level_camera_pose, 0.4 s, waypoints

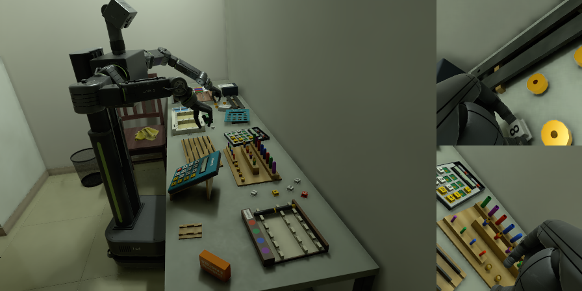R -83 428 1033, 0 100 -1, 93 0 36, 13, tips 12 21 104, 12 57 106, 6 36 62, -9 34 55, -18 33 50. L -49 620 1938, 0 100 0, -91 0 -41, 8, tips 13 -24 105, 13 -52 105, 5 -37 58, -8 -34 51, -18 -33 47. Base. Camera 640, -3 45 89, 100 7 0
R479607508500600499593500536013t500500500i500500500m500500500r500500500l500500500 L488655734500600500409500459008t500500500i500500500m500500500r500500500l500500500 B500500500

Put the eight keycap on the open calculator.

R479607508500600500594500535013t499500500i501500500 L493639723501600500409500459000t501493499i501506498m500500498r500499498l500499499
